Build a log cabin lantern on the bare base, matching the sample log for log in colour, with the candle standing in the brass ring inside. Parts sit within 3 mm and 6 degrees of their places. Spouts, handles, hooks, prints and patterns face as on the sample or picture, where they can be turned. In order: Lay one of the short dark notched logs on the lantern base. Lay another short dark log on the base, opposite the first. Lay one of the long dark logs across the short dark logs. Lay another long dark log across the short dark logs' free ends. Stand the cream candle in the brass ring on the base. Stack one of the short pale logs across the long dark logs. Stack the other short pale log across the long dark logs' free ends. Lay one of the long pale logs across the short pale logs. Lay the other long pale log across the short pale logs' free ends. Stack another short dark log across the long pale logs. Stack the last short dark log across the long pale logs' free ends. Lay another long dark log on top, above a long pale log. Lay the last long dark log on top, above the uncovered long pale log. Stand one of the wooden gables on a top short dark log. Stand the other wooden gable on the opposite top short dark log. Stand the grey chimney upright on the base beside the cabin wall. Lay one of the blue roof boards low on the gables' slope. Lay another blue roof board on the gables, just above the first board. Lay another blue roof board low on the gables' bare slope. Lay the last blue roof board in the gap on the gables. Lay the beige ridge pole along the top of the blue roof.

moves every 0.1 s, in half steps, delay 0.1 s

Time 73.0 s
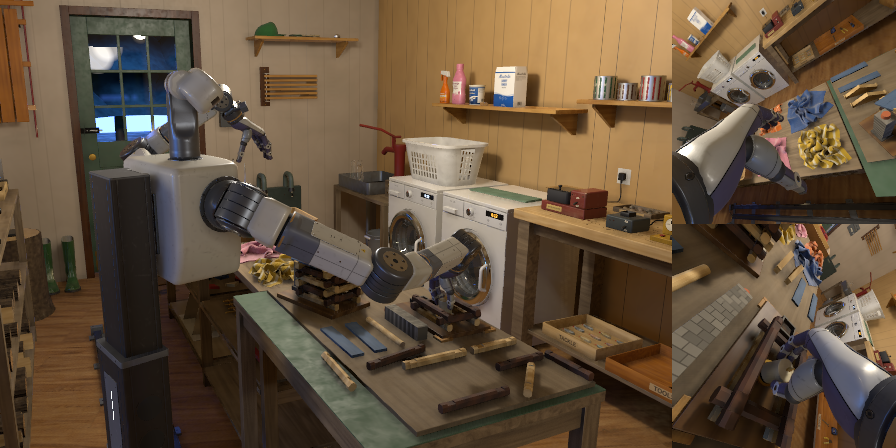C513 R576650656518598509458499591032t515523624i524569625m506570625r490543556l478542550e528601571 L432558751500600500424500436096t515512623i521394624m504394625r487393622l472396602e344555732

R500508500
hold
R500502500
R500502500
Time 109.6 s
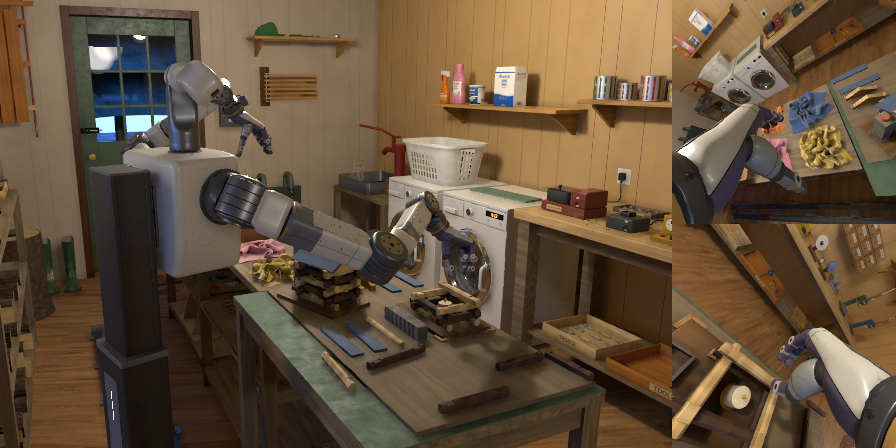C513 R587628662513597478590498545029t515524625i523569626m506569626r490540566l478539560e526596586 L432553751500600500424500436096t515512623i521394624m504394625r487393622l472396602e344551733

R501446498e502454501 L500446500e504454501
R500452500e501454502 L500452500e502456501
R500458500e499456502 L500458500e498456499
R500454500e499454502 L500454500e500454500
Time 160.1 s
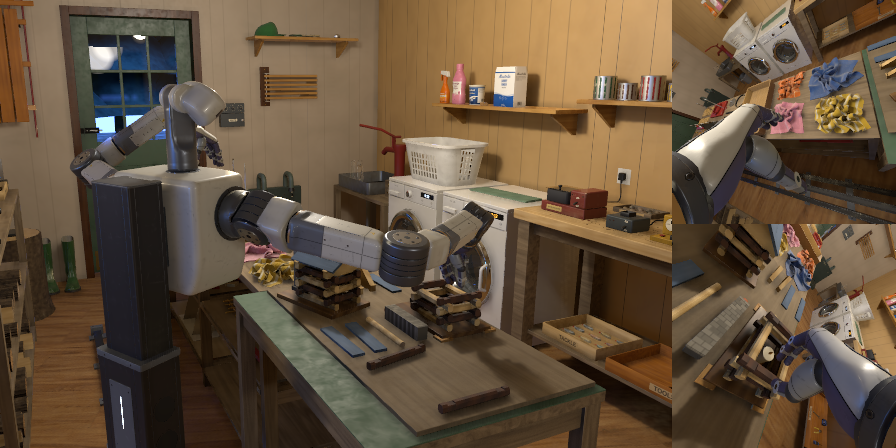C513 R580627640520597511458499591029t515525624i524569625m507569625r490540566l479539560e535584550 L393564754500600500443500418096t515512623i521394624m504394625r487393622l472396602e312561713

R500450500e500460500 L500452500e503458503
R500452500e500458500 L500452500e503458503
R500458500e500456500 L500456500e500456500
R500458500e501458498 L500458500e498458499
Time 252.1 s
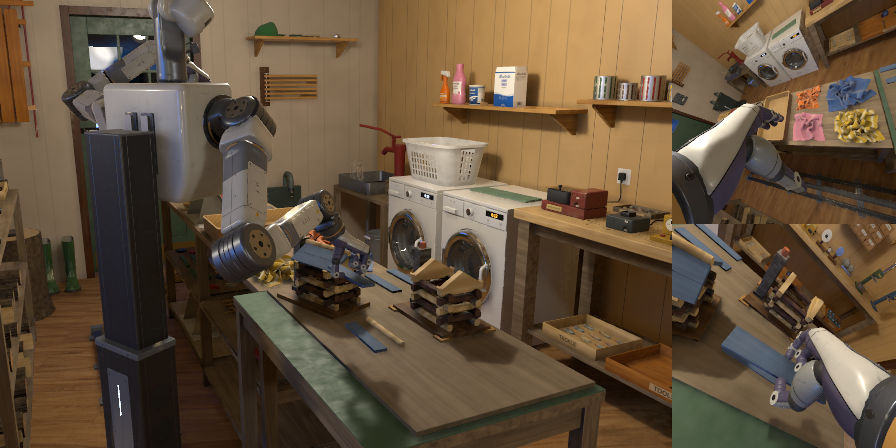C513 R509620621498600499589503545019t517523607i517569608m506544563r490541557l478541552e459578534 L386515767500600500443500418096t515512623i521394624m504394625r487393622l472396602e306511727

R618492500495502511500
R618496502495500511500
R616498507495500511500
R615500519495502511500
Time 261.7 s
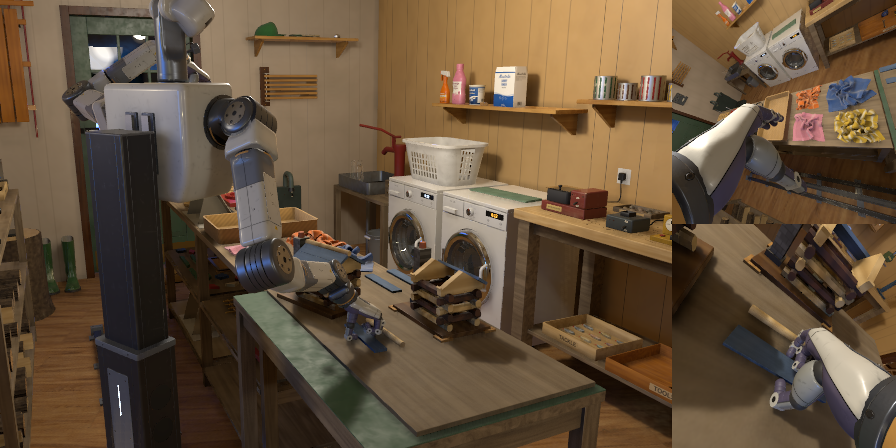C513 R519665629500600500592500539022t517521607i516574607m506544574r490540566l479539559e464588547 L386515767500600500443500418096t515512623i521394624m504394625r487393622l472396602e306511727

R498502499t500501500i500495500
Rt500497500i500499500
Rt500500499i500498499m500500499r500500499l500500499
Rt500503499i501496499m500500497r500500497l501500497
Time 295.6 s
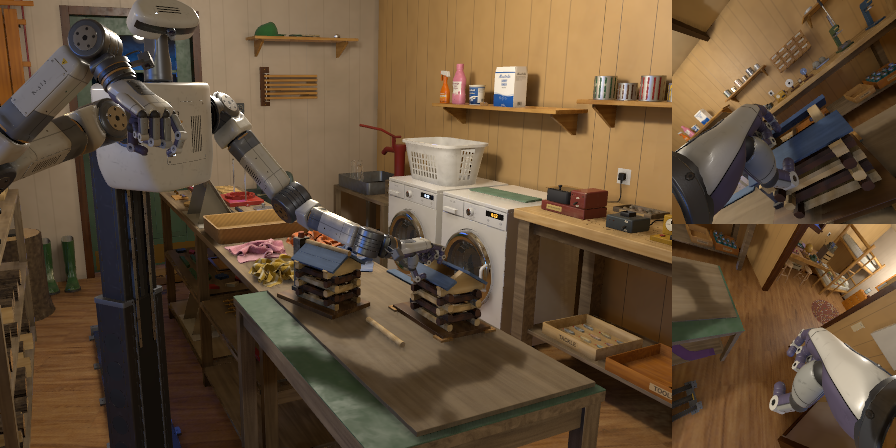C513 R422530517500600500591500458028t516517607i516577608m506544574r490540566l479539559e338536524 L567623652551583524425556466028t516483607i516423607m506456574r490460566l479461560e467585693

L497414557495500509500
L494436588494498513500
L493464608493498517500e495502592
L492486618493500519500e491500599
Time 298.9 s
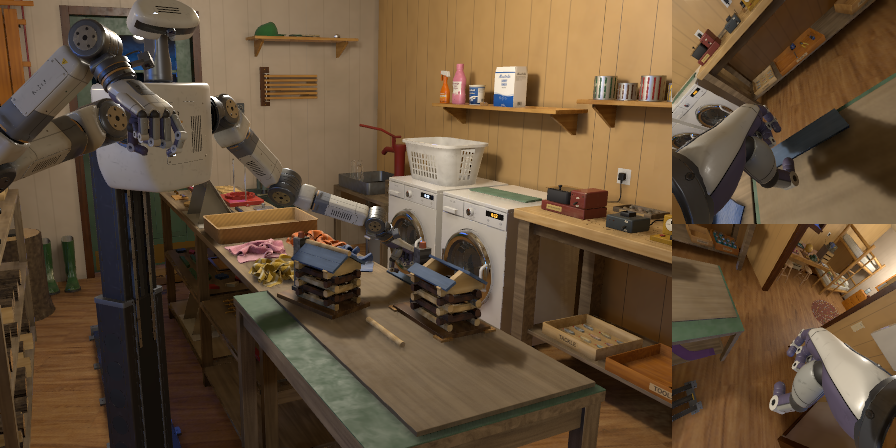C513 R422530518500600500591500458028t516517607i516577608m506544574r490540566l479539559e338536524 L558659753500600501410501457028t516483607i516423607m506456574r490460566l479461560e457582743

L502514499
L502526499
L501530498
L501526498499500502500
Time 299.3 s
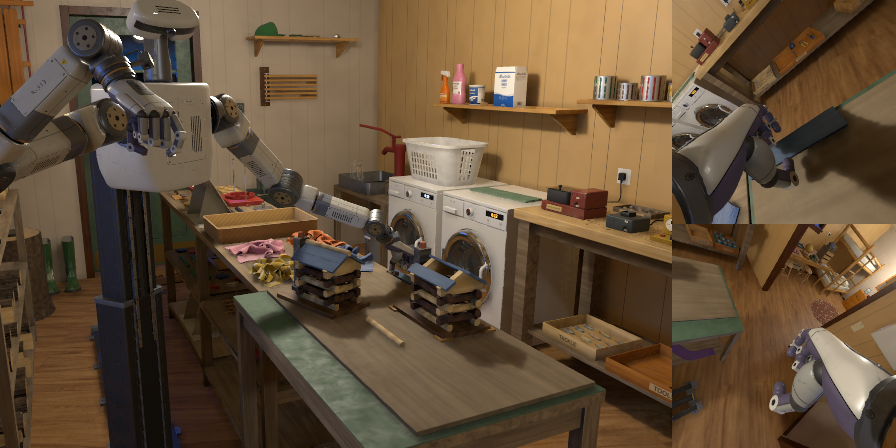C513 R422530518500600500591500458028t516517607i516577608m506544574r490540566l479539559e338536524 L558661753500600500410500457028t516483607i516423607m506456574r490460566l479461560e459582742

L501520498
L500514500
hold
hold
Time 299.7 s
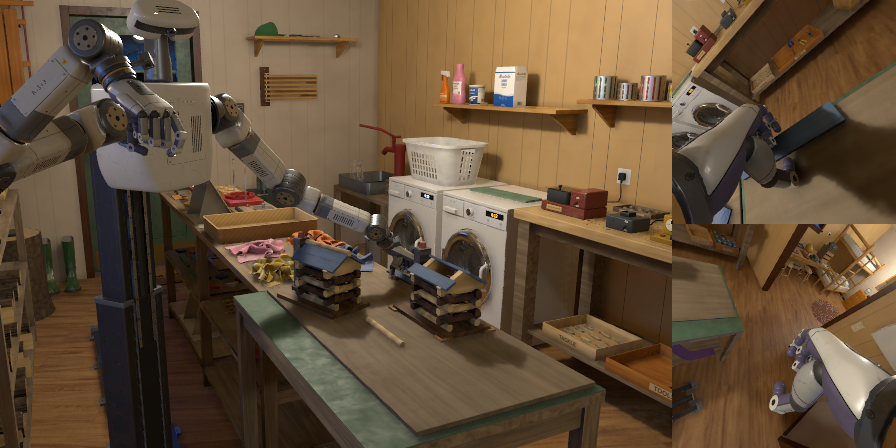C513 R422530517500600500591500458028t516517607i516577608m506544574r490540566l479539559e338536524 L558665753499600500410500457028t516483607i516423607m506456574r490460566l479461560e461582739

hold
hold
Lt501495500i501505500
hold
Lt501495500i501505500
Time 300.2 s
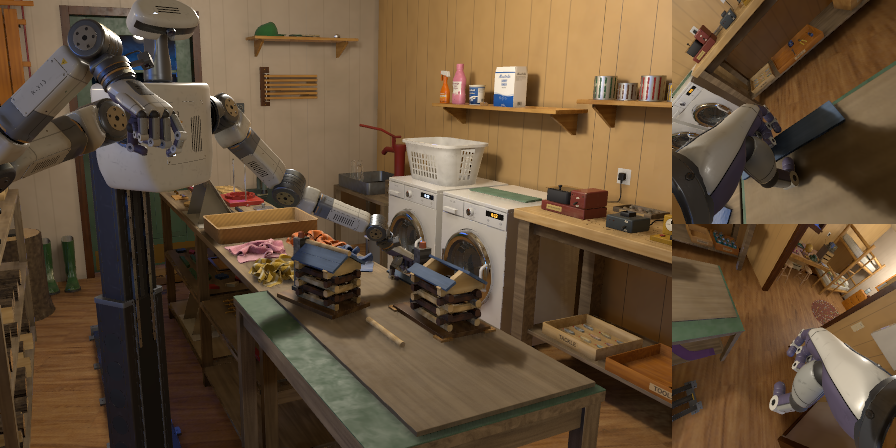C513 R422530517500600500591500458028t516517607i516577608m506544574r490540566l479539559e338536524 L558665753499600500410499457025t516481607i517425608m506456574r490460566l479461560e461582739

Li500505500
Lt500498500i500505500
Lt500499500i500505500
Lt499500499i500501499
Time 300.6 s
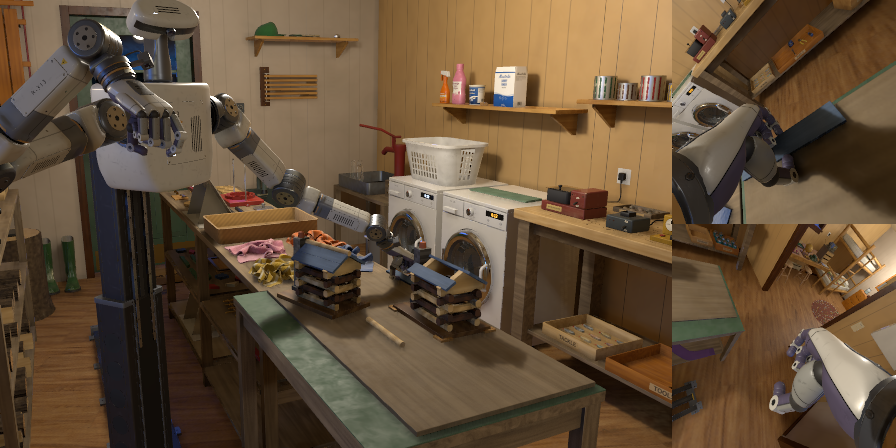C513 R422530517500600500591500458028t516517607i516577608m506544574r490540566l479539559e338536524 L558666753499600500410500457020t517479607i517430608m506456574r490460566l479461560e461582739

Lt500498499i501502498m500500497r500499498l500499498
Lt500495499i501504498r500500497l501500497
Lm500500497l501499497
L502490501t500494499i500507499m500500497r500500497l501499497
L502472501i501507498m500500497r500500497
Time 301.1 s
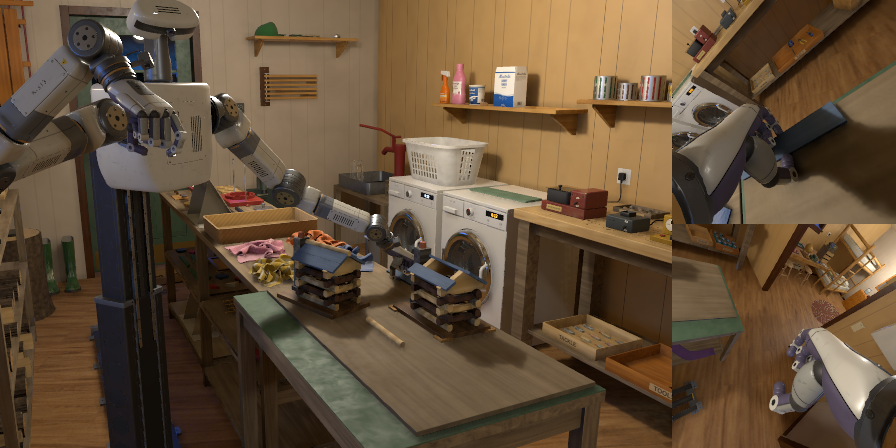C513 R422530517500600500591500458028t516517607i516577608m506544574r490540566l479539559e338536524 L558666753499600500410500457019t517478606i517431607m506456571r490460563l479461557e461582738

L502446501m500500497l500500498
L498422501m500500497r500500497l500500498
L498404499e474480557
L500392500m500500497r500499497l500499498
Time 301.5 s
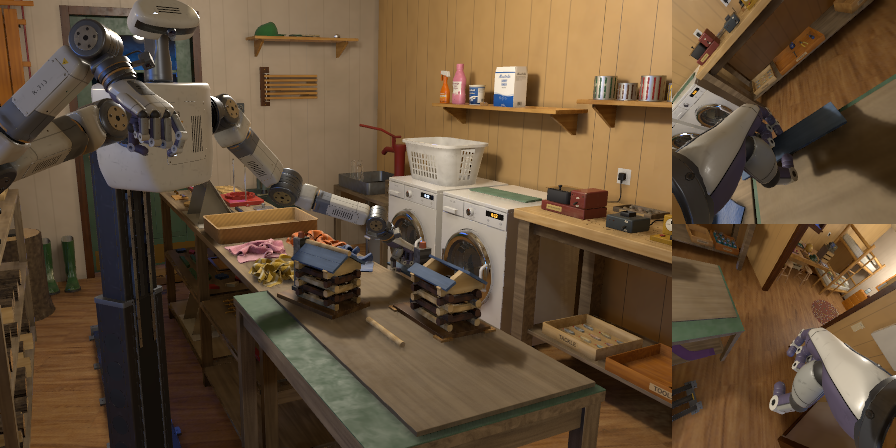C513 R422530518500600500591500458028t516517607i516577608m506544574r490540566l479539559e338536524 L558656753499600501410500457019t517477607i517431608m506456568r490460560l479460554e457582744

L500388500
L500386500t501494498m500500497l500499498
L500386500m500499498r499499499
L500388500
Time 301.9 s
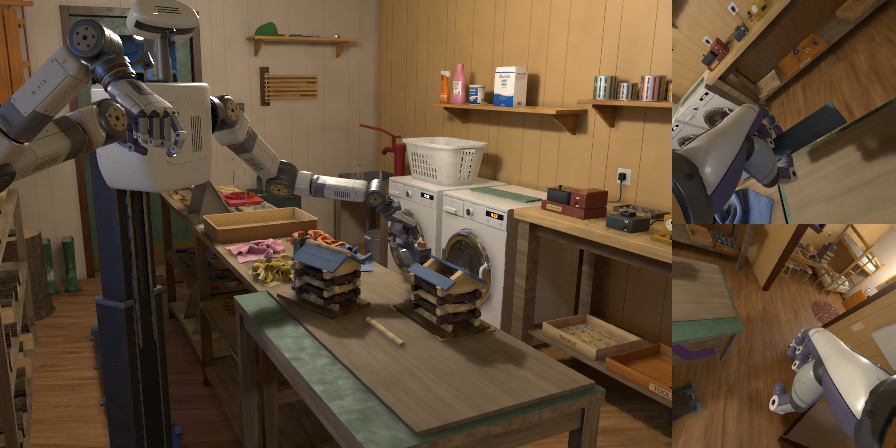C513 R422530518500600500591500458028t516517607i516577608m506544574r490540566l479539559e338536524 L558633753500600501410500457019t517477607i517431608m506456565r490459557l479459552e454576755

L502390492498500499500
L504396478501500498500m500500499r500499499
L508422450502500494500
L511458416504502493500
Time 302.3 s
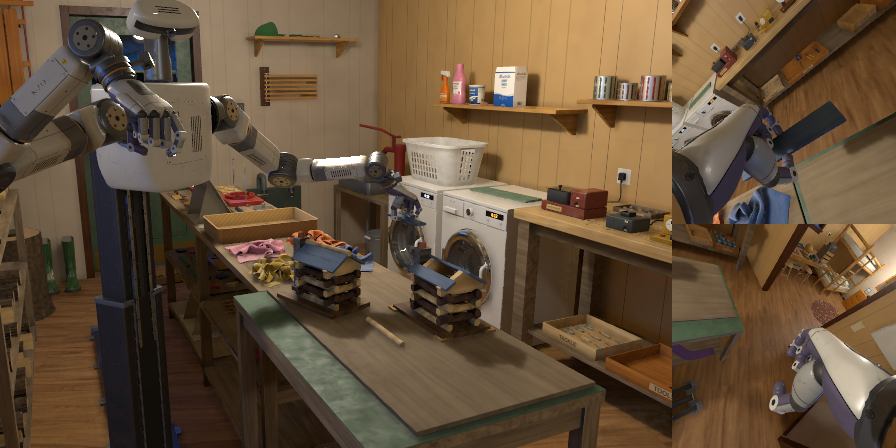C513 R422530518500600500591500458028t516517607i516577608m506544574r490540566l479539559e338536524 L558610751501600500410501457019t517477607i517431608m506455563r490458557l478459551e455570760

L515488394505502491500
L517498384505500491500
L517500386505500489500
L514500388505500489500e527522439
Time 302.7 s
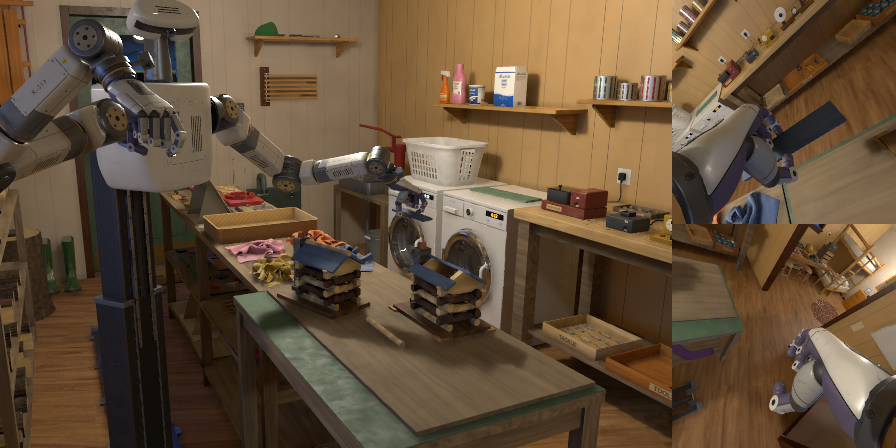C513 R422530518500600500591500458028t516517607i516577608m506544574r490540566l479539559e338535524 L561605731507600503410508457019t517477607i517431608m506455562r490458556l478459551e460574752

L514502390503500488500
L514500388503500488500
L514502388505502489500
L515500386505502489500
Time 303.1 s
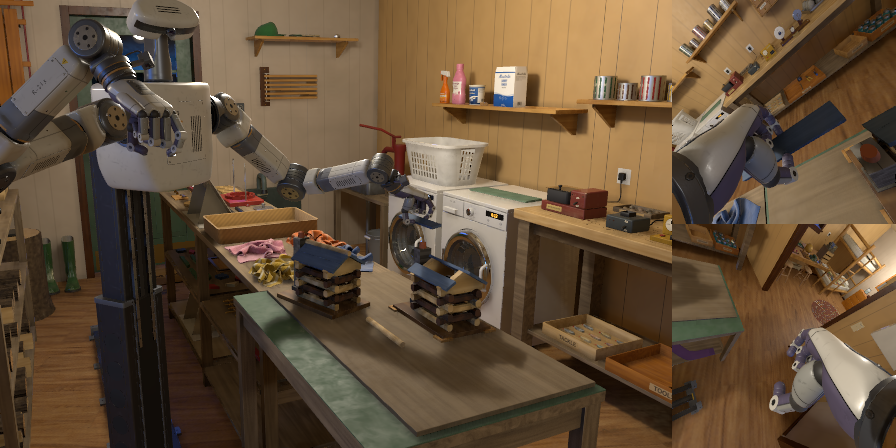C513 R422530518500600500591500458028t516517607i516577608m506544574r490540566l479539559e338536524 L565605708515599507411516457019t517477607i517431608m506455562r490458556l478459551e466578738

L515502386505500489500
L513500385505500489500
L514500388505500489500e525498418
L514500388505500489500e523492415
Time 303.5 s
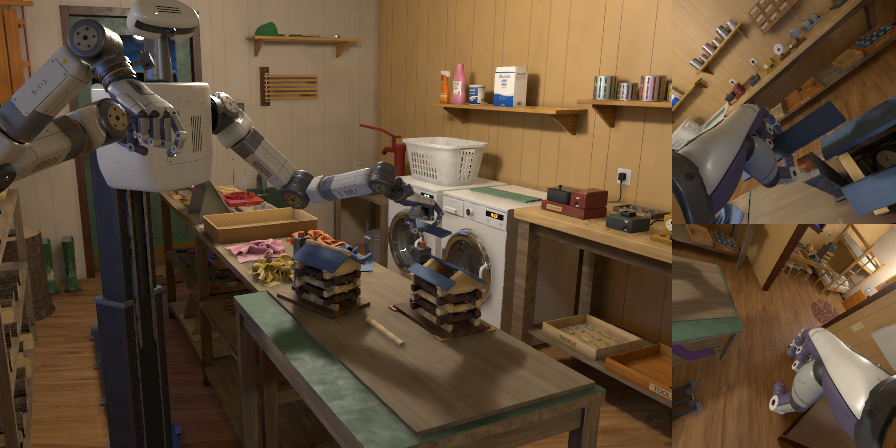C513 R422530517500600500591500458028t516517607i516577608m506544574r490540566l479539559e338536524 L568605685523597510412525459019t517477607i517431608m506455562r490458556l478459551e471581721

L514504390505500489500e518488412
L514512390505500489500e513486408
L512532412503500490500
L507562446502502494500
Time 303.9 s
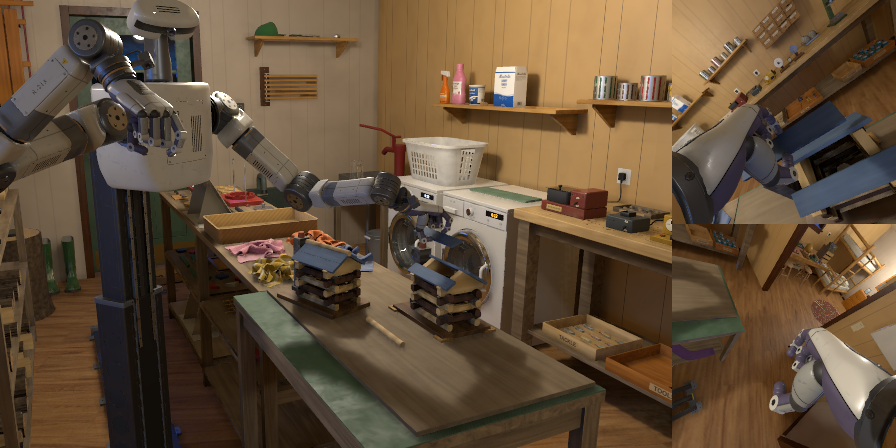C513 R422530518500600500591500458028t516517607i516577608m506544574r490540566l479539559e338536524 L572606662530594514415533460019t517477607i517431608m506455562r490458556l478459551e475578703

L502576478
L499566496
L501540502
L499518502
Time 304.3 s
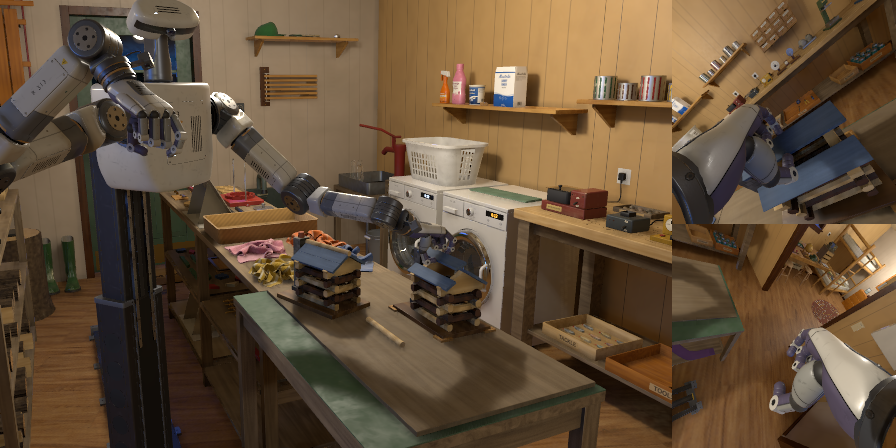C513 R422530517500600500591500458028t516517607i516577608m506544574r490540566l479539559e338536524 L573617655532593515415536461019t517477607i517431608m506455562r490458556l478459551e474579695

hold
L500500500
hold
L500500500
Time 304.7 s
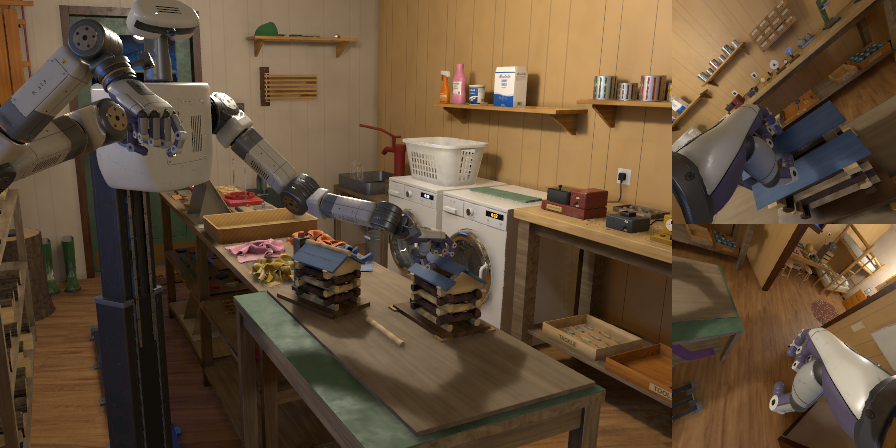C513 R422530517500600500591500458028t516517607i516577608m506544574r490540566l479539559e338536524 L573621655532593515415536461019t517477607i517431608m506455562r490458556l478459551e474579694

hold
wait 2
L500500500
L500500500501498498500
L502502501504498495500
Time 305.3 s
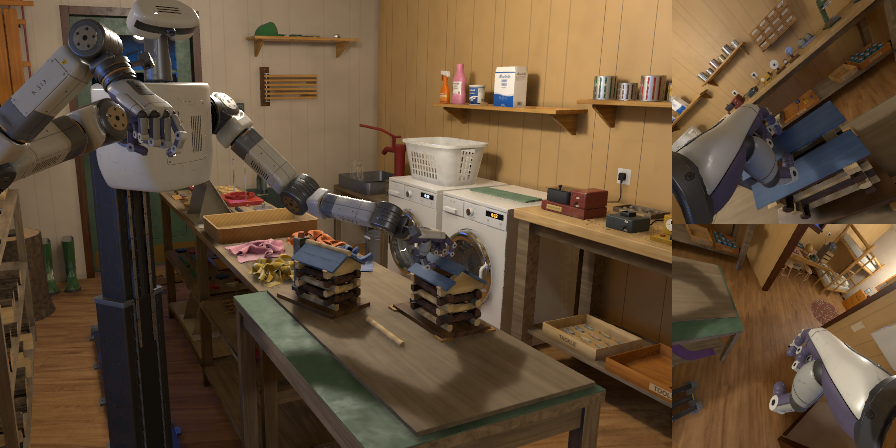C513 R422530517500600500591500458028t516517607i516577608m506544574r490540566l479539559e338536524 L573621655532593515415535461019t517477607i517431608m506455562r490458556l478459551e474579694

L500504500507500491500
L500510500
L500514500
L500510500
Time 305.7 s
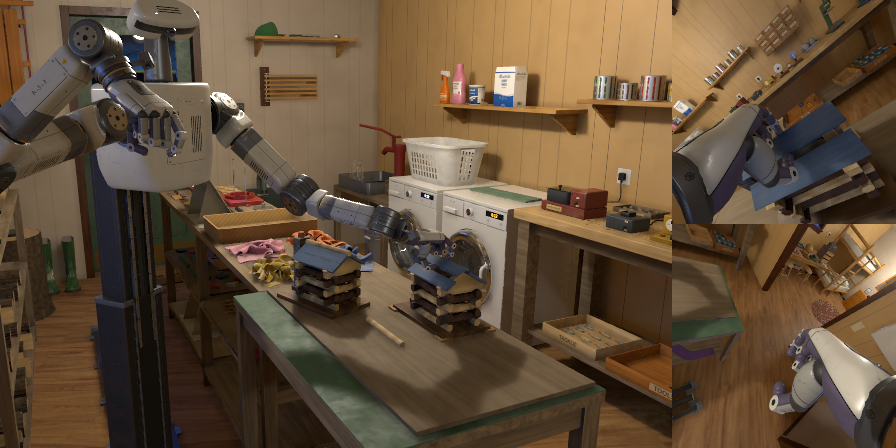C513 R422530518500600500591500458028t516517607i516577608m506544574r490540566l479539559e338536524 L573622655536592517417540462019t517477607i517431608m506455562r490458556l478459551e473579693

L500504500
L500502500
hold
hold
